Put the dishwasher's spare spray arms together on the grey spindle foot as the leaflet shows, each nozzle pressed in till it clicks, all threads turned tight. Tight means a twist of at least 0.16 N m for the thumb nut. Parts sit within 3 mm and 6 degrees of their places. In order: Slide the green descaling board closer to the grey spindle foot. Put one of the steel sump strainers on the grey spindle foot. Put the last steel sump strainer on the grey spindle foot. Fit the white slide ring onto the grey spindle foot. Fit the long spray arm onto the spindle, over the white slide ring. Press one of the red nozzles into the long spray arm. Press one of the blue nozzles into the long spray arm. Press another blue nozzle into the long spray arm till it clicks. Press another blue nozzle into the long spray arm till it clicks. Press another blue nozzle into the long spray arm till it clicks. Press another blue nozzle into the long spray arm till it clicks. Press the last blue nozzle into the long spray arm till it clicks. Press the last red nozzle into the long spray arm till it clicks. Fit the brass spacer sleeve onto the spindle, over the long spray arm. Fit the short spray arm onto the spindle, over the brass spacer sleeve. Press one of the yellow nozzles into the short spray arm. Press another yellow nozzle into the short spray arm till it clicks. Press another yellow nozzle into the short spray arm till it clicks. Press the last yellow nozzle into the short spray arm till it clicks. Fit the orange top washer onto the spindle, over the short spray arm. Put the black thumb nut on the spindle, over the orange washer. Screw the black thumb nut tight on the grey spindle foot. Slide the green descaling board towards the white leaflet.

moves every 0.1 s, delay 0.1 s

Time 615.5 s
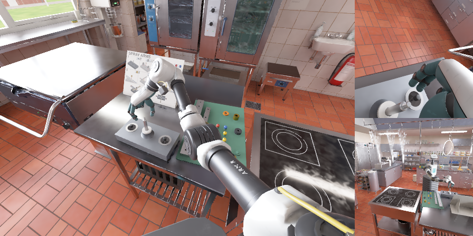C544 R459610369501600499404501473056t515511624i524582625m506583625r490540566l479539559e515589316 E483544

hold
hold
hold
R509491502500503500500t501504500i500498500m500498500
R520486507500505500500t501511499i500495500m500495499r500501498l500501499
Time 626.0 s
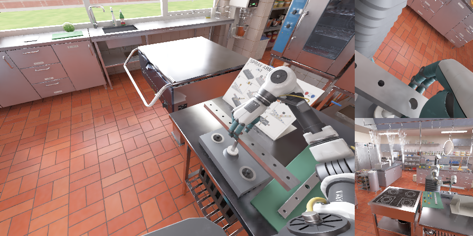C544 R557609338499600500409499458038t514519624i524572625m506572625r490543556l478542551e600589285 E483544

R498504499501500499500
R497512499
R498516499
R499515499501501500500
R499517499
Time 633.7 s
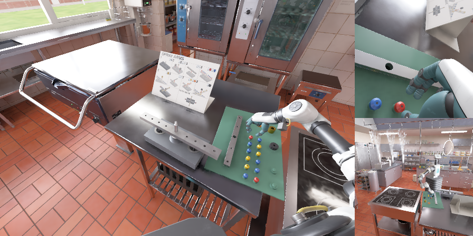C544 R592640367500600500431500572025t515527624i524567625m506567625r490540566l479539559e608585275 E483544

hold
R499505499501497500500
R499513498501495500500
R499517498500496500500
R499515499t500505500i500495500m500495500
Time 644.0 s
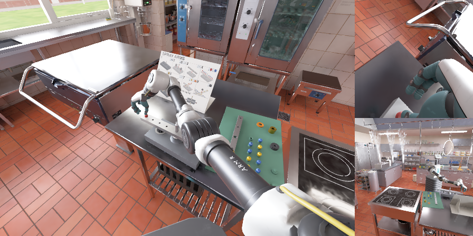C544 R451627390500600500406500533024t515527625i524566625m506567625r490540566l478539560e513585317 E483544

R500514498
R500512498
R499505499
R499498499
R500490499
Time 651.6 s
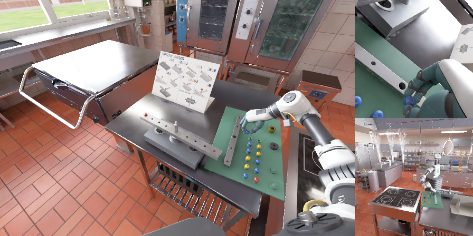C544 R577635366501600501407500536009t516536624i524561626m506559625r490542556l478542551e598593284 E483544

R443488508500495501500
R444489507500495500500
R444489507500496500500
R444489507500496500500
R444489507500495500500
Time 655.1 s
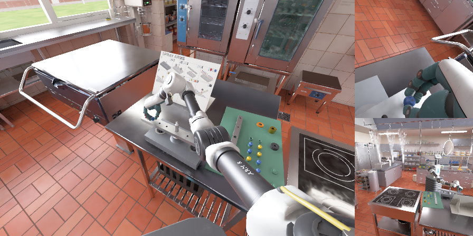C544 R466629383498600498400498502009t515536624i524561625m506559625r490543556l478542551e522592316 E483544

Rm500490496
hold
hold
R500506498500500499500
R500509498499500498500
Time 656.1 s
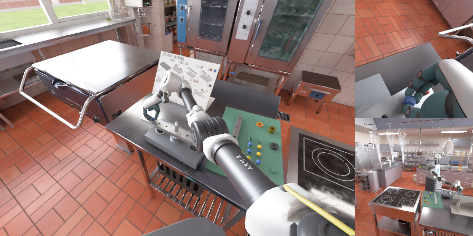C544 R465631384503600495400503502008t515537624i524561625m506559625r490543556l478542551e520586320 E483544

R500499498500500501500
R501494497503500504500
R502490497505500507500t501516494i499492497m499492496
R501490496t500506498i500497499m500497499
Rt500499500i500501500m500501500
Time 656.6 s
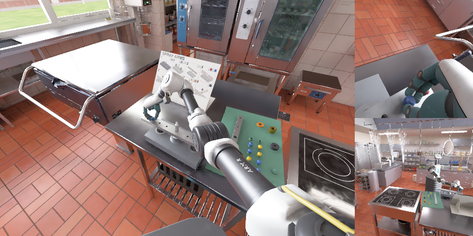C544 R466629383499600498400499502009t516537624i524562625m506559625r490543556l478542551e522591316 E483544

Rt500497500i499503500m501503500
R499497498t500495500i499505500m500505500
R500490499501500499500t500492500i499506500m500506500r500498503l500498504
R500484499502500497500i500504500m500505500r500497504l500499503
R499486498i500499500m500502500r500499505l501498506
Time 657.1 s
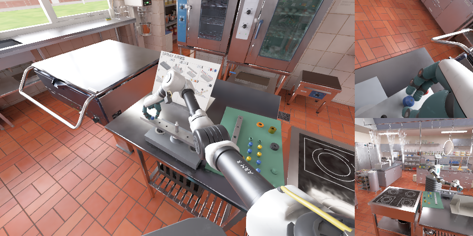C544 R466626383498600500400498502022t515530624i523568625m506566626r490542558l478541552e522592316 E483544

Rr500499503
Rl500500503
Rr500500502l500500502
Rr500500502l500500502
R493497498r500500502
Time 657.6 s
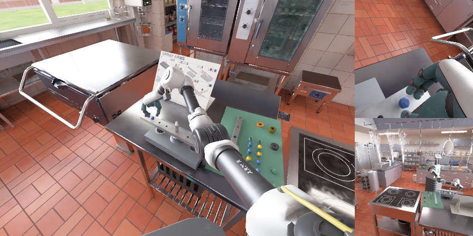C544 R466624383500600500400500502024t515527624i523566625m506567626r490541562l478540558e522591316 E483544

R481496497r500500502
R478498497r500500502
R486502497r500500502l501499501
R496506498
R499509499
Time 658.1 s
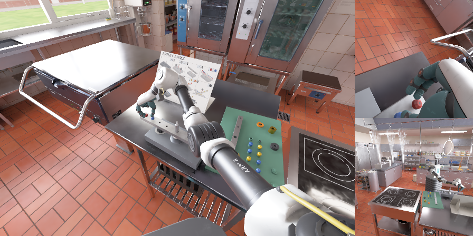C544 R460624382500600500400500502024t515527624i523566625m506567626r490540565l479539559e518589317 E483544

R500512500
R499514499t499500500
R499514498
R499512498
R500508499
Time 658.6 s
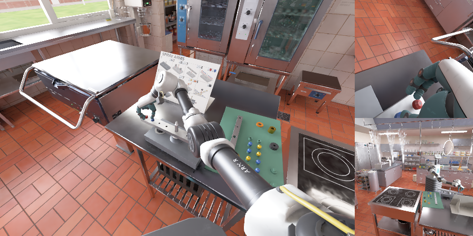C544 R459628384500600501400500502024t516527624i523566625m506567626r490540566l479539560e517589318 E483544

R499501499t498501501
R499495500
R500489499
R503484498
R507481496
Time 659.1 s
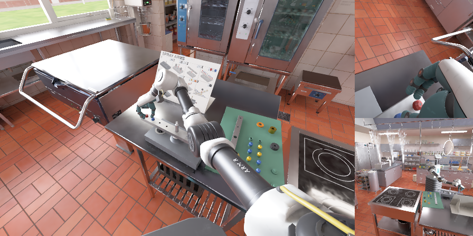C544 R459625382500600500400500502024t514527625i523566625m506567626r490540566l479539560e518589316 E483544

R511484497t500500499
R513488498
R511492498t501499500
hold
hold
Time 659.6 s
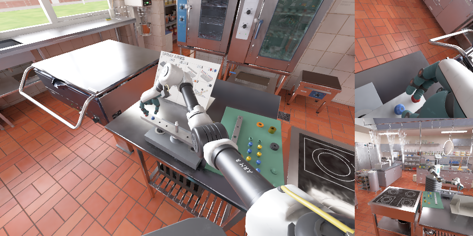C544 R465619382500600501400500502024t515527625i523566625m506567626r490540566l479539560e521591317 E483544

hold
hold
R514497496i500501500
R530496493
R545498490500499500500
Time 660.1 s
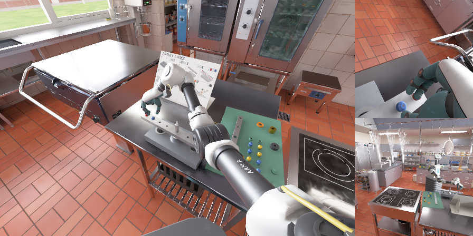C544 R469619381500600501400500502025t515527625i524567625m506567626r490540566l479539560e522591316 E483544

R551500488
R554502487500498500500
R554503487
R553504487
R553505487499499499500
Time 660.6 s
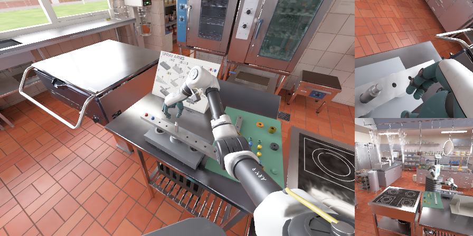C544 R498621375499600501400499500025t515527625i524567625m506567626r490540566l479539560e544603311 E483544

R553505487499498500500
R554505488499498500500
R554505488
R553506488500499499500
R553507487500498499500
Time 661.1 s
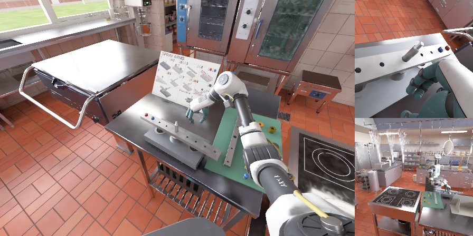C544 R523624370499600500400499498025t515527625i524567625m506567626r490540566l479539560e562604306 E483544

R553507487
R553507488500499500500
R553507488500499500500
R554507487
R553508487499498500500
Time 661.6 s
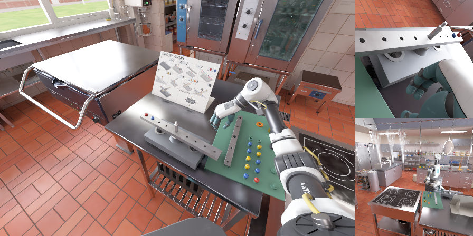C544 R550628364499600501400499495025t515527625i524567625m506567626r490540566l479539560e582601297 E483544

R553509488
R552511488500499499500
R552513488500499499500
R549514488
R538515491500499500500
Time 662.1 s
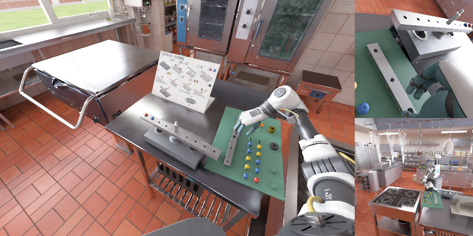C544 R578634359499600500400499493025t515527625i524567625m506567626r490540566l479539560e595594289 E483544

R525515493
R511510496500499499500
R503503498
hold
hold
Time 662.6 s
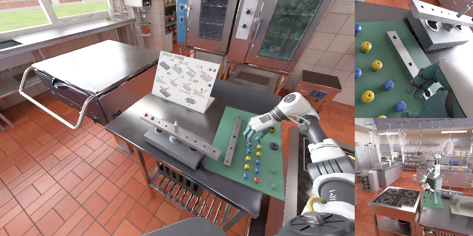C544 R587640357500600500400500492025t515527625i524567625m506567626r490540566l479539560e597592287 E483544

hold
hold
hold
R498498500
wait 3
R499507499
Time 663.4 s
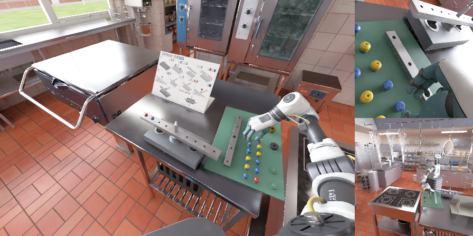C544 R587640357500600500400500492025t515527625i524567625m506567626r490540566l479539560e597592288 E483544

R499515499
R498518498
R499514499t500506500i500495500m500494500
R499509499
R499503499t500506500i500495500m500494500
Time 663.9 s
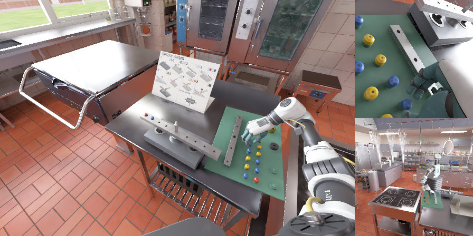C544 R587647357500600500400500492020t515529625i524565625m506564626r490540566l479539560e594595288 E483544

Rt500506500i500495500m500494500
Rt500501500i500495500m500494500
Ri500497500m500499499
Rt501511496i499497498m500496497r500500499l500500499
Rt502521493i499494497m500493496r500500497l500500497
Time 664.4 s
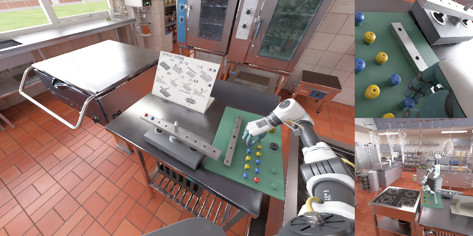C544 R587648357500600500400500492012t515531625i524560626m506559626r490540566l479539560e595595288 E483544

R499497499t503526490i498490496m499490495l501500497
R499492499m499489495r500500497
R498485499t502523491r500500497l501501497
R498481499t502522492i498488496
R499482498r500500497
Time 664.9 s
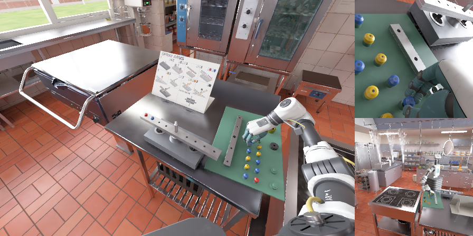C544 R587646357500600500400500492009t515536624i524561625m506558625r490540562l479539556e595594288 E483544

R499488498r500500497l500500498
hold
R499498499r500501498l500500498
hold
hold
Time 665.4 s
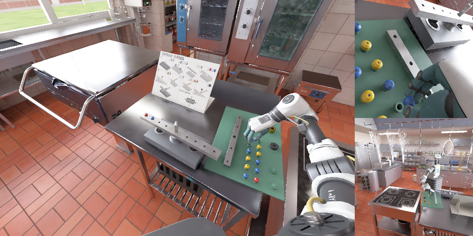C544 R587641357500600500400500492009t515536624i524561625m506558625r491541558l479540553e596593288 E483544

R485491501r499501499l500501499
R470484504
R455480507
R448479508500501500500r500501499l500501499
R444480509
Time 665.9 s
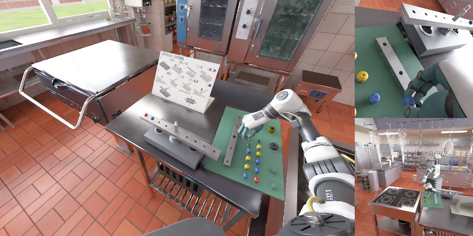C544 R574635359500600500400500492008t515536624i524561625m506558625r490542557l479541552e593595290 E483544

R444481509500501500500
R444483509
R444483509500501501500
R444483509500501501500
R443484509
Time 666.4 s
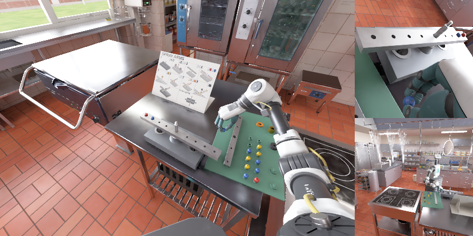C544 R549628364500600500400500494008t515536624i524561625m506558625r490542556l478542551e582600296 E483544

R443485509501501500500
R443485508
R444486508500501500500
R443486508
R443488509500501500500
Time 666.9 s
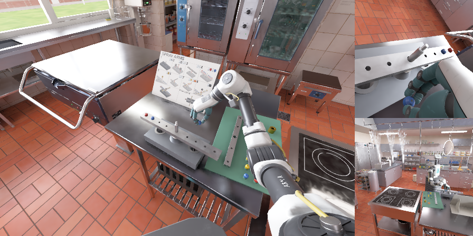C544 R517620369500600500400500495008t515536624i524561625m506558625r490542556l478542551e557603308 E483544

R443489509
R443491509
R442494509501501501500
R443499508
R446506507501501500500
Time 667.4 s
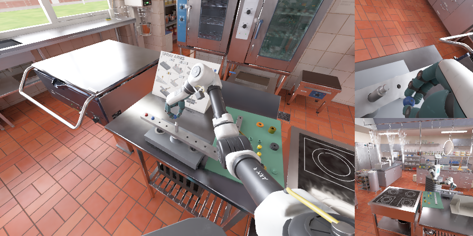C544 R491617374500600500400500496008t515536624i524561625m506558625r490542556l478542551e539600313 E483544

R459514505
R476518503
R491513501
hold
hold
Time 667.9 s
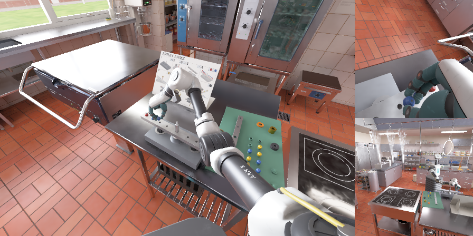C544 R474623377500600500400500497008t515536624i524561625m506558625r490542556l478542551e527598314 E483544

R499499498t501521492i497487495m500491496r500501499
hold
hold
R501502498499500503500
R503506498499500505500
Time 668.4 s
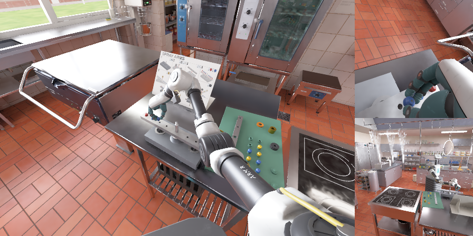C544 R474624377500600500400500497009t515536624i523561625m506558625r490543556l478542551e527598313 E483544

R503509498499500504500
R500507499
R501504497
R502501496
R502500497499500498500
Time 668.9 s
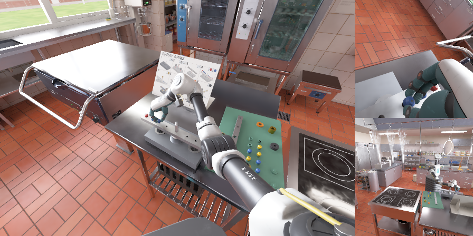C544 R475628377495600499400495497009t515536624i523561625m506558625r490543555l478542551e529601312 E483544

R499501499497500495500
R498503500495500492500
R497505500494500492500
R498504499496500494500
hold
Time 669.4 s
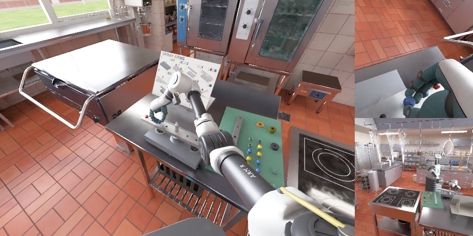C544 R475628377503600493400503497009t515536624i523560625m506558625r490543555l478542551e527596315 E483544

hold
R500505498499500499500
R500508498
R501511498
R501512498
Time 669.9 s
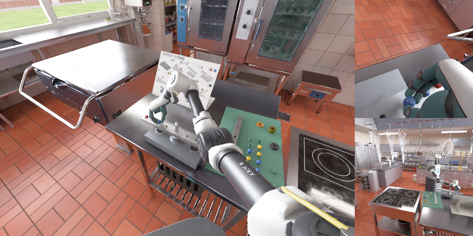C544 R474629377505600492400505497009t515536624i523560625m506558625r490543555l478542551e525595316 E483544

R501511498
Rt503522491i499489496m499490495
R500504498
R500498498500500500500
R501494497502500503500
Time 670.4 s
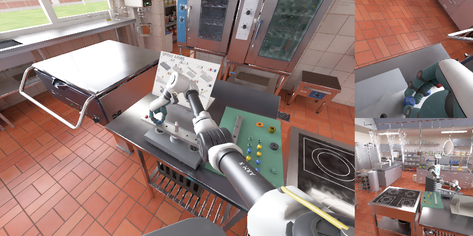C544 R474630378506599492400506497008t515536624i525561625m506558625r490543555l478542551e525595316 E483544

R502492496504500506500t502517494i498492497m500492497
R502492496504500505500t500506498i499497499m500497499
Rt500499500i500501500m500501500
R499497498t500497500i500503500m500503500
R499496499t500495500i500504500m500505500
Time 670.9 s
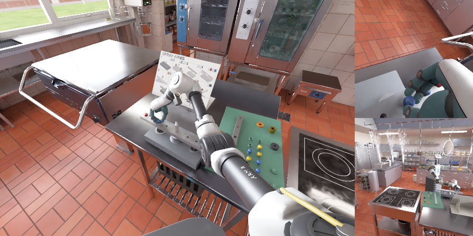C544 R475628377500600496400500497010t515535624i525562625m506559625r490543555l478542551e528599313 E483544

R499489498502500500500t500492500i499506500m500507500r500498504l500499504
R499484498504500500500t500494500r500499503l500499503
R500487498504500500500i499500500m500503500r500498507l501498506
Rr500499504l500500503
Ri500498500l500500503
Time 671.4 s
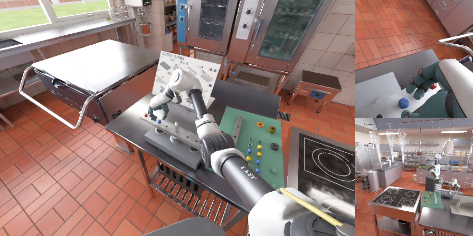C544 R475623377500600500400500497025t515527624i524568625m506567625r490541559l478540554e528599313 E483544

Rr500500502l500500502
hold
R492498498r500500502
R481497496r500500502l500500501
R479498495
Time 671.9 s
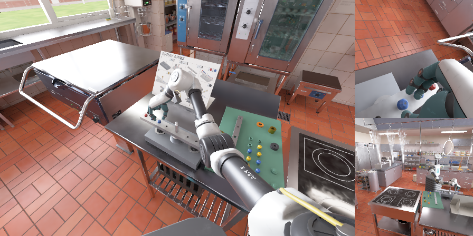C544 R472623376499600500400499497024t515527624i524566625m506567625r490541564l478540558e526599313 E483544

R487502497r500500502
R496506498
R499507500l501499501
R499509500
R499512499
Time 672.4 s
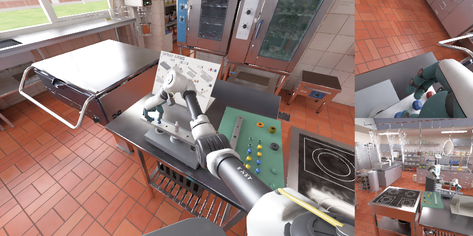C544 R469626376500600500400500497024t515528624i524566625m506567625r490541566l479539559e524599313 E483544

R499513498
R500511498t499499501
R499508499
R499501499t499499501
R499496499
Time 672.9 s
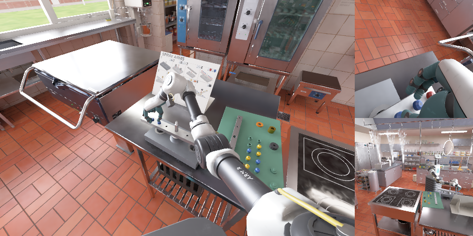C544 R468626377500600501400500497024t515528624i524566625m506567625r490540566l479539560e523599313 E483544

R500492499
R503488498
R507483497
R511484497
R513487498
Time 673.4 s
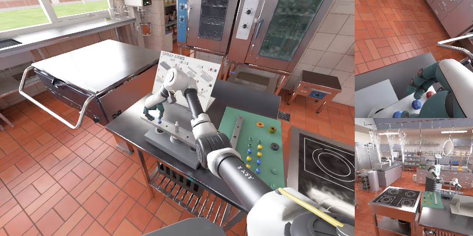C544 R470622376500600500400500497024t515527625i524566625m506567625r490540566l479539560e525598313 E483544

R511492499
hold
hold
hold
hold
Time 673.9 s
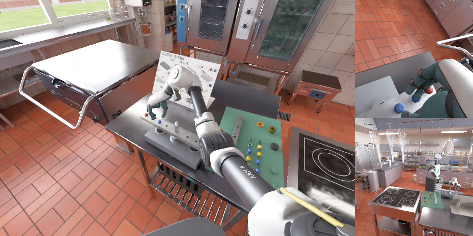C544 R474620376500600500400500497024t515527625i524566625m506567625r490540566l479539560e527598313 E483544

R504485495500505500500
R510472490500509500500
R522468481500511500500
R533474473500509500500
R541482468500505500500
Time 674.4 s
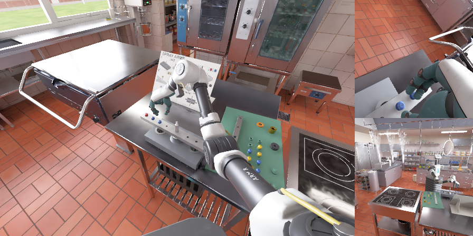C544 R482609369499600501401499510024t515527625i524566625m506567625r490540566l479539560e534603311 E483544

R544489466
R545496466499497500500
R545500467499493499500
R545504468499489499500
R546506469499487500500
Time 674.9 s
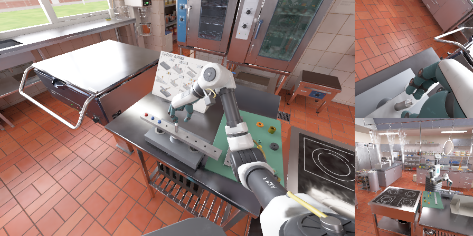C544 R503607355500600501400499506024t515527625i524566625m506567625r490540566l479539560e552608306 E483544

R546509469499486500500
R546511470499484500500
R545513470499482499500
R544514472499481500500
R543515474500480500500
